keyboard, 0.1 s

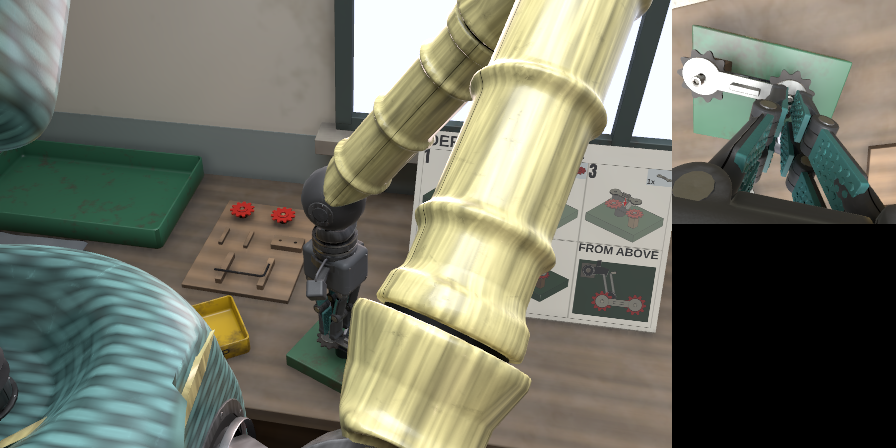R -5 801 773, 1 100 -1, -79 1 62, 7. Camera 897, -1 62 78, 100 1 0

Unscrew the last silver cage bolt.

> a3 q12 x7
